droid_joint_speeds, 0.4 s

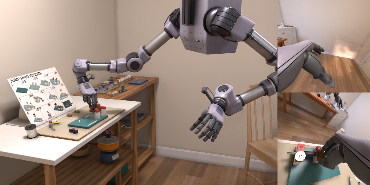R joints 40 19 52 48 -111 -112, 517 -361 93, -1 0 -100, -31 95 0, 16, tips 15 29 124, 22 61 125, 5 60 125, -11 40 63, -27 38 57. L joints -58 14 126 -68 -41 147, 243 364 164, 72 -6 -69, -24 -95 -17, 96, tips 15 12 123, 26 -105 124, 5 -106 125, -16 -106 122, -40 -102 103. Torso joints 622. Base. Camera 823 1462 619, -30 -92 -24, -95 31 -2

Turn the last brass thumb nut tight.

[-0.46, 0.20, 0.70, 0.43, 0.49, 1.14, 0.98, 0.001, 0.010, -0.010, -0.003, -0.008, -0.006, 0.000, -0.006, -0.004, 0.000, 0.003, -0.012, 0.000, 0.000, -0.004, 0.00, 0.00, 0.00, 0.00, 0.00, 0.00, 0.00, 0.000, 0.000, 0.000, 0.000, 0.000, 0.000, 0.000, 0.000, 0.000, 0.000, 0.000, 0.000, 0.000, 0.000, 0.000, 0.000, 0.000, 0.000, 0.000]
